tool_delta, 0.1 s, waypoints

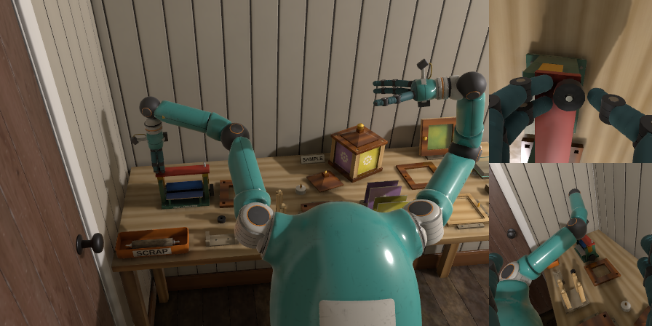R 359 584 1136, -96 19 21, 24 16 96, 126, tips 0 -75 146, 12 74 147, -12 74 147. L -329 937 1315, -1 100 0, -14 0 99, 33, tips 0 25 145, 12 -25 146, -12 -25 147. Base. Camera 1878, -2 58 81, 100 3 0

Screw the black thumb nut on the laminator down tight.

R500501500 L501500500500499439499t500500500i500500500m500500500 B500500500
